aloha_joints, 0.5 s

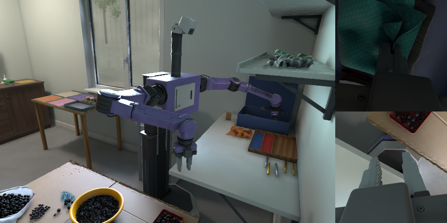R joints 149 79 20 129 -63 -89 102, 383 -327 111, 0 1 -100, -55 -84 -1, 33. L joints 87 68 65 43 -62 -71 5, 492 730 47, 10 24 -97, 17 -96 -22, 3. Torso joints 750. Base. Camera 842 -967 651, -62 71 -33, 75 67 2
[1.524, 1.185, 1.142, 0.747, -1.077, -1.232, 0.087, 0.04, 2.595, 1.377, 0.348, 2.243, -1.108, -1.549, 1.789, 0.36, 0.750, 0.000, 0.000, 0.000]

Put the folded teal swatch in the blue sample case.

[1.522, 1.188, 1.153, 0.743, -1.036, -1.250, 0.072, 0.26, 2.593, 1.375, 0.348, 2.242, -1.108, -1.547, 1.788, 0.36, 0.750, 0.000, 0.000, 0.000]
